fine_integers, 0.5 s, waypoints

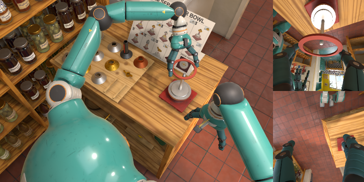R 386 -196 1075, 0 0 -100, 0 100 0, 126, tips 0 -75 146, 12 74 147, -12 74 147. L 557 57 1029, -22 -56 -80, 96 -29 -6, 112, tips 0 65 147, 12 -57 149, -12 -72 147. Base. Camera 16 -271 1814, 34 40 -85, 77 -64 0
38648,-19570,107506,8,31416,0,12610,0,-7488,14559,1152,7363,14674,-1151,7363,14674,55738,5656,102892,21567,16350,-7668,11209,0,6478,14693,1152,-5674,14863,-1151,-7209,14664,0,0,0

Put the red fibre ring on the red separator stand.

38624,-19524,107517,4,31415,8,12610,0,-7487,14560,1151,7360,14675,-1151,7360,14675,56628,4789,94158,20935,16824,-7622,9749,0,6099,14792,1151,-5073,14941,-1151,-7233,14674,-13,21,1
